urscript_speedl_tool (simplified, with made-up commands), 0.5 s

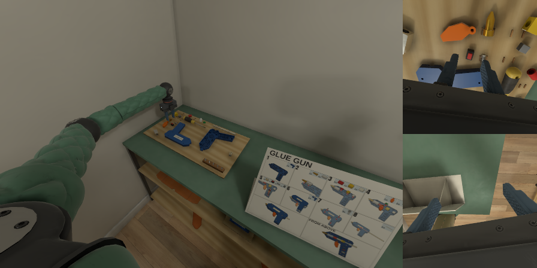R 724 311 272, 0 100 0, 94 0 -34, 110. L -225 603 891, 0 100 -1, 70 1 72, 40. Base. Head 20 40. Camera 1479, 0 65 76, 100 0 0

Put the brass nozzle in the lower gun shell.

right: speedl(in_tool([0.001, 0.000, 0.000, 0.00, 0.00, 0.00]), a=5)
right: rq_move(0)
left: speedl(in_tool([0.122, 0.041, 0.016, -0.01, -0.01, -0.30]), a=5)
left: rq_move(169)
set_base([0.000, 0.000, 0.000])
set_head([0.00, 0.00])
